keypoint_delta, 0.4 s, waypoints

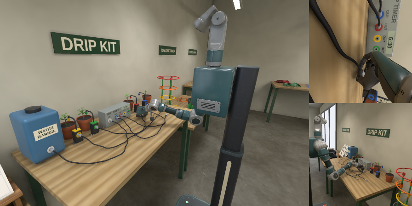R -104 508 1166, -3 69 72, -100 0 -4, 0, tips 18 37 107, 21 53 108, 7 44 69, -10 40 62, -21 39 56. Base. Camera 513, 0 31 95, 100 -2 0

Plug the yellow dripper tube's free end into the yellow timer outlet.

R501501493504500501495501500t500505497i499495497m500500495r500501496l500501497 B500500500
